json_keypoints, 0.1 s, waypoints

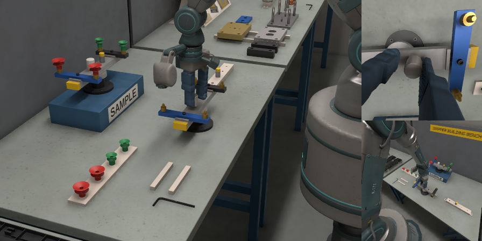R 505 21 99, 0 0 -100, 36 93 0, 36. Base. Camera 53 1275 744, 32 -82 -47, -94 -35 -1
{"arm": {"points": [505.0, 21.1, 218.7, 495.3, -5.1, 98.7, 515.3, 47.6, 98.8]}, "base": [0.0, 0.0, 0.000]}

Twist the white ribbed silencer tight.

{"arm": {"points": [513.8, 16.8, 218.4, 504.4, -11.0, 98.7, 524.4, 41.8, 98.2]}}
